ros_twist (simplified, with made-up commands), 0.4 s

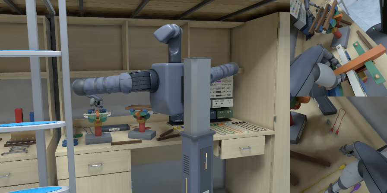R 383 -326 156, -18 21 -96, 96 26 -12, 96, tips 15 -12 123, 21 106 124, 4 106 125, -13 107 122, -28 104 102. L 557 246 201, -7 3 -100, 36 93 0, 5, tips 15 -33 124, 16 -61 125, 7 -45 63, -10 -42 56, -22 -41 51. Base. Camera -918 893 478, 81 -58 -11, -58 -81 -2

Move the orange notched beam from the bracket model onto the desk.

right_twist: {linear: {x: 0.000, y: 0.000, z: 0.000}, angular: {x: 0.00, y: 0.00, z: 0.00}}
right_gripper: {position: 0.096}
right_thumb: {thumb_x: 0.000, thumb_y: 0.000, thumb_z: 0.000}
right_index: {index_x: 0.000, index_y: 0.000, index_z: 0.000}
right_middle: {middle_x: 0.000, middle_y: 0.000, middle_z: 0.000}
right_ring: {ring_x: 0.000, ring_y: 0.000, ring_z: 0.000}
right_little: {little_x: 0.000, little_y: 0.000, little_z: 0.000}
left_twist: {linear: {x: 0.000, y: -0.001, z: 0.086}, angular: {x: 0.00, y: 0.00, z: 0.00}}
left_gripper: {position: 0.000}
left_thumb: {thumb_x: 0.000, thumb_y: 0.000, thumb_z: 0.000}
left_index: {index_x: 0.000, index_y: 0.000, index_z: 0.000}
left_middle: {middle_x: 0.000, middle_y: 0.000, middle_z: 0.000}
left_ring: {ring_x: 0.000, ring_y: 0.000, ring_z: 0.000}
left_little: {little_x: 0.000, little_y: 0.000, little_z: 0.000}
cmd_vel: {linear: {x: 0.000, y: 0.000}, angular: {z: 0.000}}
